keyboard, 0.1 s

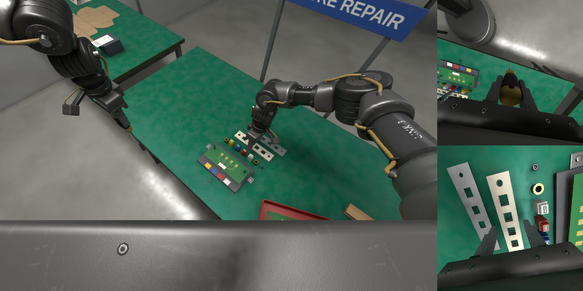R 162 715 426, 0 100 0, -67 0 -74, 55. L -300 454 354, 0 100 -1, -80 0 60, 32. Base. Head 0 60. Camera 1529, 0 87 50, 100 0 0

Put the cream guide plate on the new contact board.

R> f3 L> x32
